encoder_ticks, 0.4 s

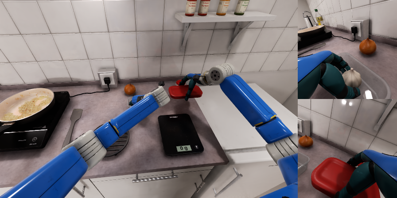R joints 39 48 -18 89 58 -66 32, 686 -241 113, 6 38 -92, 100 -1 6, 96, tips 15 -13 123, 21 99 126, 4 97 126. L joints 57 2 -45 65 -4 -102 132, 686 -13 30, 49 -13 -87, -25 -97 0, 51, tips 16 -12 124, 22 -77 125, 4 -79 126. Torso joints 644. Camera 138 -9 543, 75 -6 -65, -9 -100 0
2487,2589,1843,3064,2705,1302,2409,96,15,-13,123,21,99,126,4,97,126,2697,2074,1534,2784,2004,888,3553,51,16,-12,124,22,-77,125,4,-79,126,644

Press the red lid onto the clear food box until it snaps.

2487,2589,1843,3065,2705,1302,2410,81,14,8,128,20,88,127,5,80,126,2698,2073,1535,2782,2004,888,3552,71,15,-4,124,22,-90,126,4,-91,126,644
